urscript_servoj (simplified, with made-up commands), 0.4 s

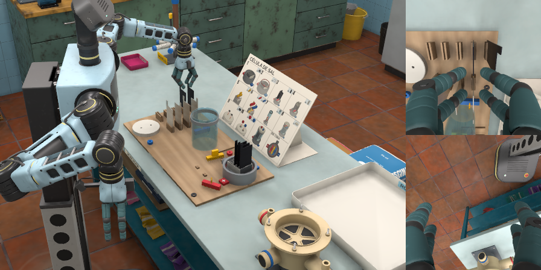R joints 109 147 -80 136 -86 116 79, 131 -489 319, 0 0 -100, 0 100 0, 112, tips 19 -66 131, 19 66 131, -19 66 131, -19 -66 131. L joints 82 92 -96 88 -89 76 20, 382 559 172, 0 -1 -100, 91 41 0, 18, tips 19 17 131, 19 -18 131, -19 -17 131, -19 17 131. Torso joints 824. Base. Camera 248 -1570 1248, 8 84 -53, 100 -10 0
right: servoj([1.9073, 2.5572, -1.4021, 2.3797, -1.5089, 2.0193, 1.3835])
right: rq_move(0)
right: set_thumb([0.019, -0.066, 0.131])
right: set_index([0.019, 0.066, 0.131])
right: set_middle([-0.019, 0.066, 0.131])
right: set_ring([-0.019, -0.066, 0.131])
left: servoj([1.4291, 1.6008, -1.6750, 1.5336, -1.5518, 1.3250, 0.3499])
left: rq_move(213)
left: set_thumb([0.019, 0.017, 0.131])
left: set_index([0.019, -0.018, 0.131])
left: set_middle([-0.019, -0.017, 0.131])
left: set_ring([-0.019, 0.017, 0.131])
set_torso([0.824])
set_base([0.000, 0.000, 0.0000])

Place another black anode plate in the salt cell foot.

left: servoj([1.3934, 1.5788, -1.7026, 1.5171, -1.5556, 1.2610, 0.3654])
left: rq_move(239)
left: set_thumb([0.019, 0.013, 0.130])
left: set_index([0.019, -0.012, 0.130])
left: set_middle([-0.019, -0.012, 0.129])
left: set_ring([-0.019, 0.012, 0.129])
set_base([0.000, 0.000, 0.0002])
